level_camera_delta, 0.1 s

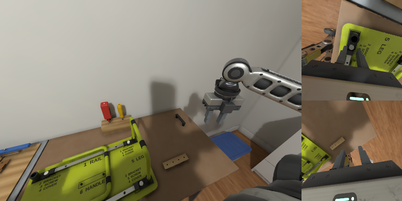R 257 299 301, 2 100 0, 100 -2 -5, 40. L -392 509 3, 0 100 0, -42 0 91, 29. Base. Head -26 34. Camera 566, 0 55 83, 100 0 0

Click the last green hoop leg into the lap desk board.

L499517499500500499500 B500500500
